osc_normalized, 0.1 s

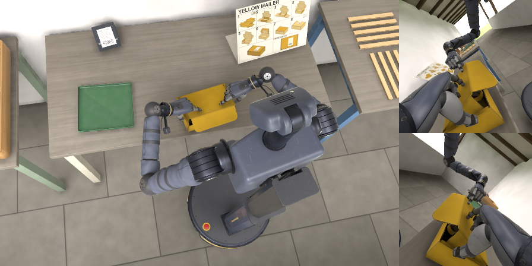R 392 -57 119, 0 38 -93, 1 93 38, 53, tips 15 1 125, 15 94 125, 6 43 74, -10 40 66, -21 39 60. L 394 140 119, -1 -39 -92, 2 92 -39, 53, tips 15 -1 124, 15 -94 125, 6 -44 74, -10 -40 66, -22 -39 59. Base. Camera -162 412 1534, 30 -18 -94, -36 -93 6

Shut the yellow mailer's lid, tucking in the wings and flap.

[-0.014, -0.003, -0.045, -0.052, -0.001, -0.010, -0.09, 0.000, 0.000, 0.000, 0.000, 0.000, 0.000, 0.000, 0.000, 0.000, 0.000, 0.000, 0.000, 0.000, 0.000, 0.000, -0.015, 0.004, -0.043, 0.066, 0.001, -0.007, -0.09, 0.000, 0.000, 0.000, 0.000, 0.000, 0.000, 0.000, 0.000, 0.000, 0.000, 0.000, 0.000, 0.000, 0.000, 0.000, 0.000, 0.000, 0.000]
